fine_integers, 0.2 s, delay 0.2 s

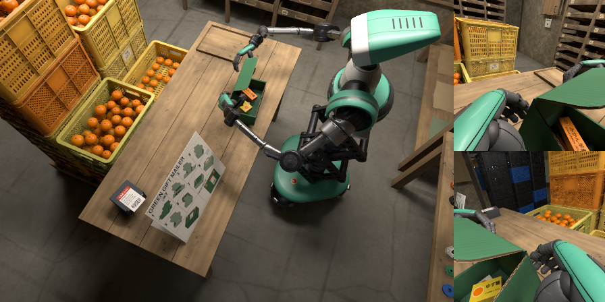R 568 -99 167, -28 67 -68, 88 47 10, 61, tips 14 9 124, 21 85 126, 4 85 126, -13 85 122, -28 88 109. L 556 114 169, -20 -71 -68, -92 37 -11, 62, tips 14 -8 125, 21 -84 125, 4 -85 126, -12 -85 122, -28 -88 109. Base. Camera 282 1014 1409, 15 -43 -89, -94 -34 1
56789,-9864,16696,-11993,-20999,-6388,6100,1401,870,12440,2095,8451,12559,391,8488,12556,-1266,8499,12151,-2754,8761,10947,55638,11378,16892,13171,-20447,7004,6171,1426,-779,12479,2093,-8444,12545,430,-8457,12551,-1238,-8533,12165,-2771,-8774,10940,0,0,0

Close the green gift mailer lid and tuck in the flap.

54046,-10045,14533,-11587,-23032,-8478,6166,1642,876,12446,2094,8543,12558,395,8506,12559,-1265,8558,12151,-2751,8691,10951,52895,11351,14586,12897,-22550,8973,6169,1558,-842,12511,2091,-8503,12545,432,-8475,12553,-1235,-8551,12166,-2767,-8686,10943,-10,-9,-2
